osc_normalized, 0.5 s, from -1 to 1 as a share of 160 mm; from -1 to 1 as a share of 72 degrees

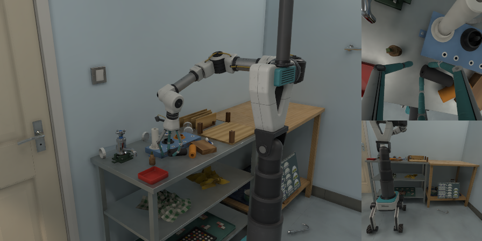R 484 154 859, 19 -4 -98, -20 -98 0, 48, tips 0 -35 200, 24 14 200, -24 13 200. Base. Camera -604 1181 1506, 66 -68 -30, -72 -69 -1

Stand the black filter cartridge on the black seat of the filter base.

[-0.009, -0.063, 0.267, 0.026, 0.131, 0.039, 0.63, 0.000, 0.000, 0.000, 0.000, 0.000, 0.000, 0.000, 0.000, 0.000, 0.000, 0.000, 0.000]
